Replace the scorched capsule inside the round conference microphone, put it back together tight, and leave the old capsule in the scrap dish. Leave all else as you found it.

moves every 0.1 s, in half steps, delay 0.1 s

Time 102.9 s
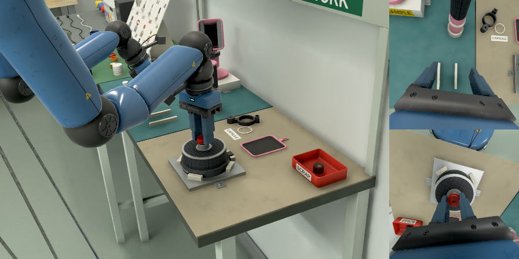C527 R492632493500600500443500582027e445583428 L465631567547587512525500403076e384589501

R500500500500610500500
R500500500502610501500
R500500500502608501500
R500500500500608500500
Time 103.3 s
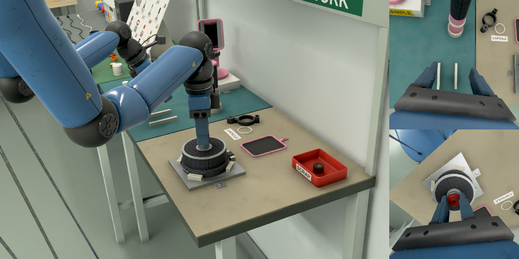C527 R492632493500600500523500597027e445583429 L465631567547587512525500403076e384589501

R500500500500608500500
R500500500500608500500
R498500499500610500500
R498500499500610500500
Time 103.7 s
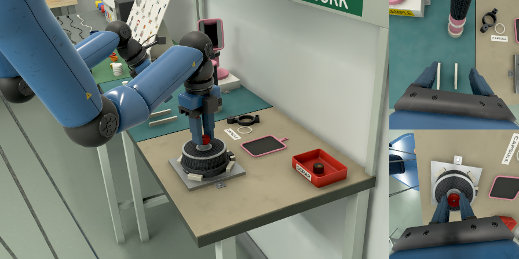C527 R492632493500600500582500557027e445583429 L465631567547587512525500403076e384589501

R498500499500608500500
R498500499500608500500
R498500499502602501512
R498500499502562501500
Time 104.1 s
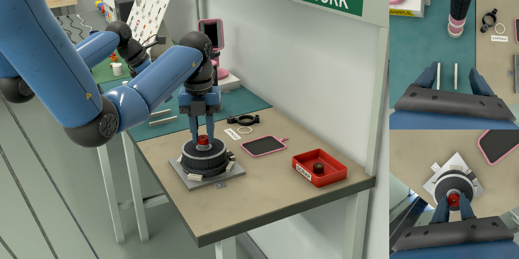C527 R492632493500600501595500469027e445583428 L465632567547587512525500403076e384589501

R498500499499520502500
hold
R500500500500500500500
hold
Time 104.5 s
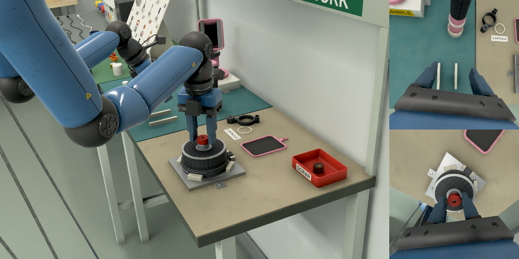C527 R492633493500600500592500461039e445583429 L465632567547587512525500403076e384589501

hold
hold
R500500500500454500500
R500500500500408500500
R500498500500392500500
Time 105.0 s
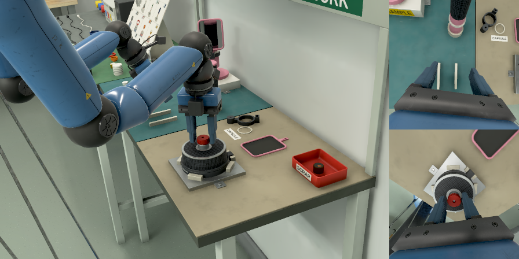C527 R492633493500600500600500494039e445583428 L465631567547587512525500403076e384589501

R500498500500390500500
R500500500500392500500
R500500500500392500500
R500500500500392500500
